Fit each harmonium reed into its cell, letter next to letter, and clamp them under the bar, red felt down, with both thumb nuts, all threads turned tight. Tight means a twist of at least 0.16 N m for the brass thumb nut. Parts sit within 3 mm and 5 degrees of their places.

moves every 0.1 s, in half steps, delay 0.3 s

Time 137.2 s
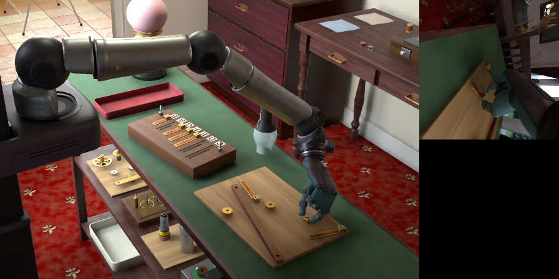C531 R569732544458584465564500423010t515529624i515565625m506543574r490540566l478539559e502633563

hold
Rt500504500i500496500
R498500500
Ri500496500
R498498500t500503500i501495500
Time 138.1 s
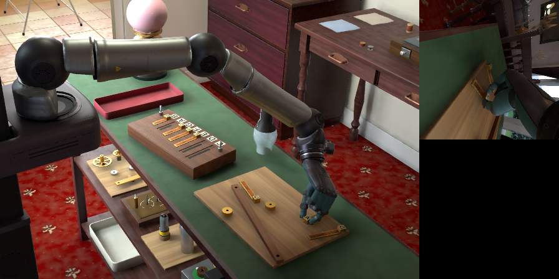C531 R569733545458584465564500423005t515532624i516561626m506543574r490540566l478539559e502634563

R484436516500486500500m500500497r500500497
R468430535500472500500t502516495i503485495m500500497r500500497l501500498e481384530
R452436557500456498500m500500497l501500498
R441446570500444498500m500500497r500500497l500500498
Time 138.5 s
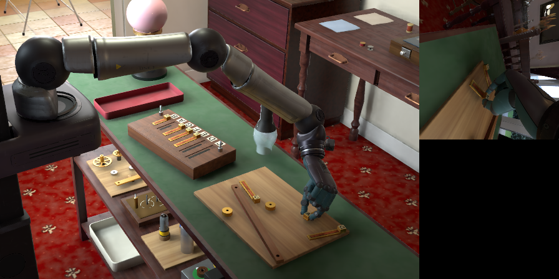C531 R569729545458584465564500424003t515534624i516559625m507543572r490540563l479540557e502631563

R432460577502438500500m500500497l500500498
R430468579502436500500
R428476577502438500500m500500497r500501497l500501498
R428478577502438500500
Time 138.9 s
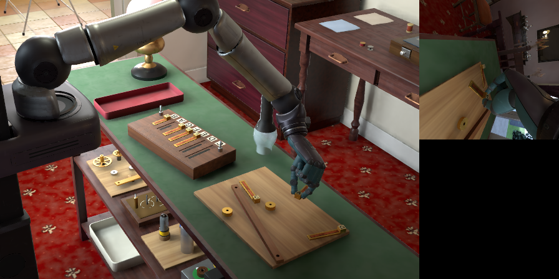C531 R560718555472584454585499447003t515534624i517559625m507543567r490540560l479540554e495605571

R428482577502438502500
R430484577502436502500m500501498r499501499l500501499e436446554
R430486575502436500500e436454552
R430486573502436500500
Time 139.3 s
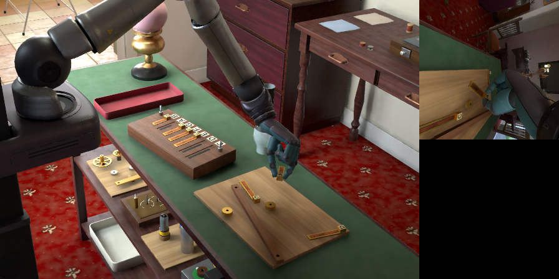C531 R549714569491585448598499482003t515534624i517559625m507543565r490541557l479541552e486592579

R428488573502436500500t503515495m500501499r500502499l500501499
R430490571502436502500
R430492571502436502500
R432494571502436502500
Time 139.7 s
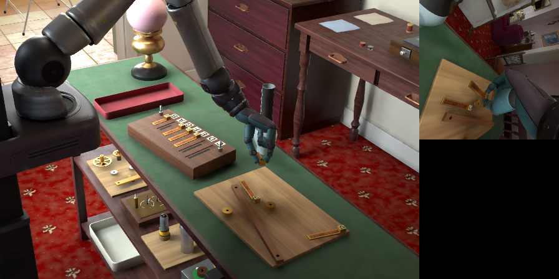C531 R540712580508585448599499515003t515534624i517559625m507544563r490541557l478541552e477586586

R432494571502436500500
R432494573502436500500
R432496571502436502500
R434496572502436502500
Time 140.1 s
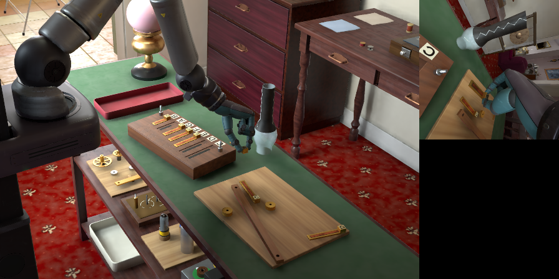C531 R528711593526585455586500550004t516534624i517559625m507545562r490543556l478542551e471580588

R435496570502436502500e513492475
R435496570502436500500e517496476
R435498568502436502500
R437500570502434502500
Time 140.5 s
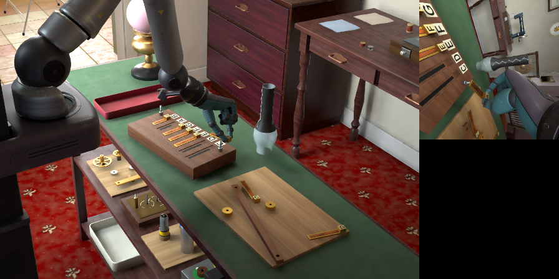C531 R516710608542586470558500582004t516534624i517559625m507545562r490543556l478542551e471577585

R437502570502434502500
R439502570502436502500
R439504568500436502500t504515494i501485494
R439504568500436502500
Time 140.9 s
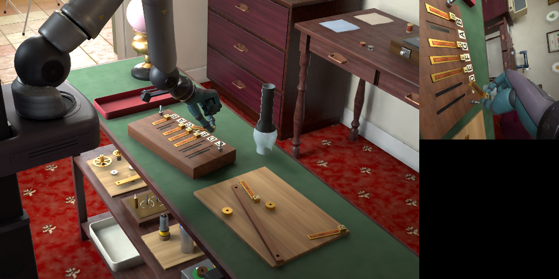C531 R505710620549586488523500597004t516534624i517559625m507545562r490543556l478542551e474577581

R439506568500436502500
R439508568502436502500
R441512568502436502500t500515495
R443514567500436502500e552548467
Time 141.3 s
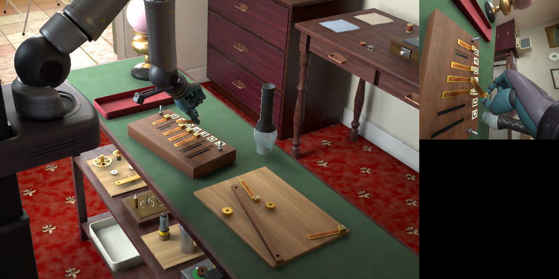C531 R496711632549587504490501600003t518534624i516559625m507545562r490543556l478542551e476578580

R448518561500442502500e556558466
R454520556500450500500e558566466
R465524543502460500500e551566471
R477526530502472500500e542562478
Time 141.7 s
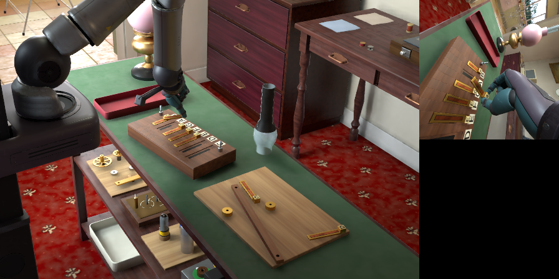C531 R484713646542587524451501587003t518534624i516559625m507545562r490543556l478542551e484586575

R486518515500484500500
hold
R496502500
Rt499515495
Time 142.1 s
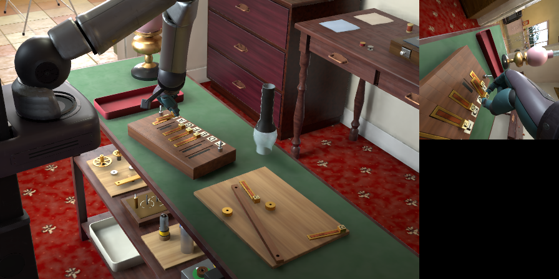C531 R480717652538587531436500577004t518534624i516559625m507545562r490543556l478542551e490594572

hold
hold
hold
hold
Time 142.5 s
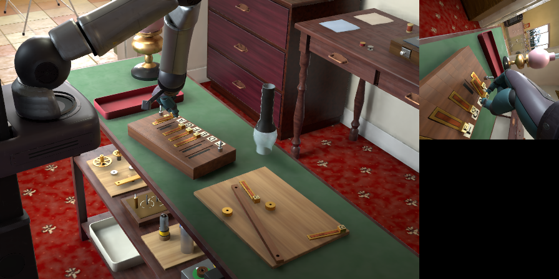C531 R479718653537587532434501575004t517534624i516559625m507545562r490543556l478542551e491596572

hold
R498498496
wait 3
R498510498500496502500
R500518500498494504500
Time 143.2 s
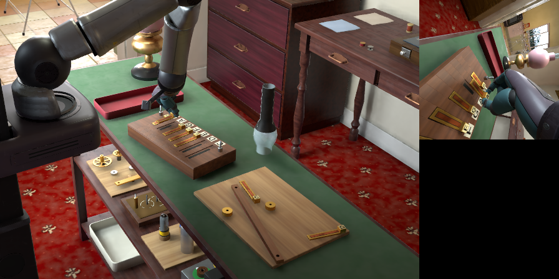C531 R479718652537587532434501575004t516534624i516559625m507545562r490543556l478542551e491596572

R502524498
R504524498
R500520498
R498518498
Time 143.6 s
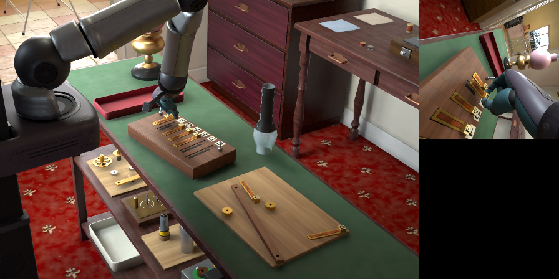C531 R479720653535588532433500574004t516534624i516559625m507545562r490543556l478542551e493599570

R498512498
R498510498
hold
hold
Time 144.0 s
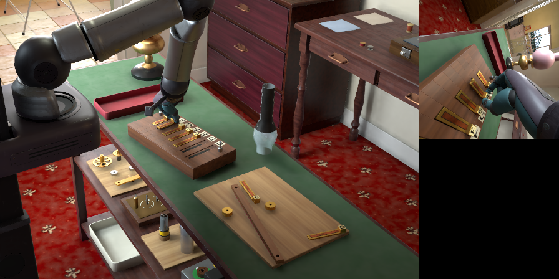C531 R479724653535588531432500574004t516534624i516559625m507545562r490543556l478542551e495603570

hold
R498502498t501508498i501493498
R498504498t500501500i500500501
R498502498t500498500i500502500
R498498498t500497500i500504500
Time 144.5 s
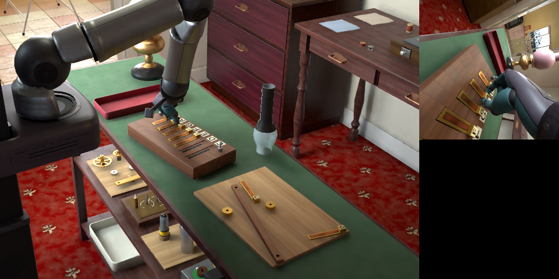C531 R479724653535588532432500574004t516534624i516559625m507545562r490543556l478542551e495604570

R500482498
R501462494500502500500
R510446477502512498500m500500502r500499502l500499501
R525444454504528496500i499502500m500497504r500497503l501498505
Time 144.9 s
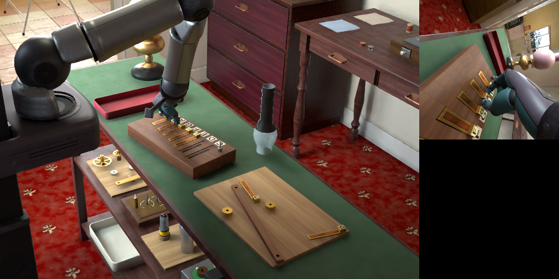C531 R479724653535588532432500574007t516531624i516560625m507545562r490543556l478542551e495604570

R539454434505544494500t499499500m500500506r500499505l500499503
R551464419505554492500m500497506r500499503l501498505
R560474410505560488500t499499500m500500507r500500502l500500503
R564480406503562488500r500501504
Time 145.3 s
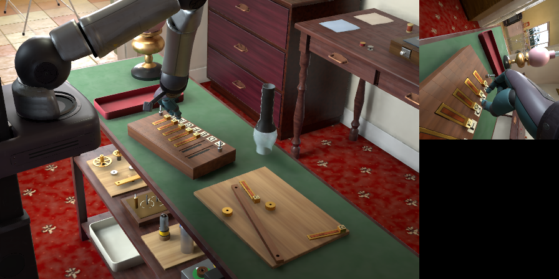C531 R481717649537588530437500578009t516530624i516564625m507544564r490542557l478541552e492595570

R564486406501564488500m499501504r500500504l500500502
R562492406501564488500e480484516
R560496406501562488500
R560498406499562488500r500499501l501500501
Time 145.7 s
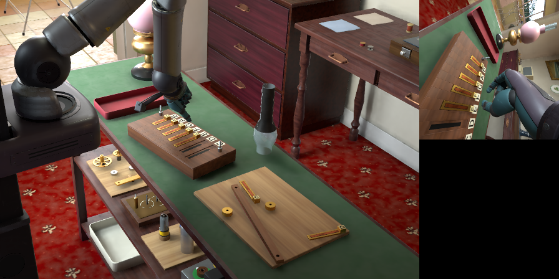C531 R491712635549585518466500594010t515529624i515565625m507543572r490541561l478540557e482583575

R560500408497562488500r500499501
R562502410497562488500
R562506408497562488500r500500501l500499501
R562508408495562489500
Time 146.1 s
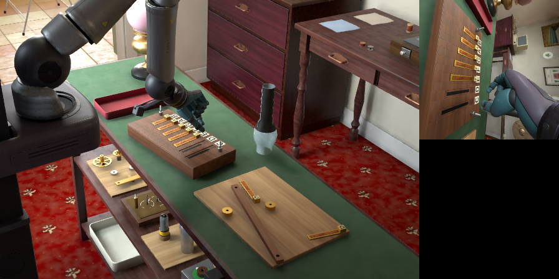C531 R502711619558582499502500600010t515529624i515565625m506543574r490541565l478540558e479581576

R562510410495562489500e507520515
R564512410495564491500e511522511
R564516410493564491500e515528512
R566520408493562491500
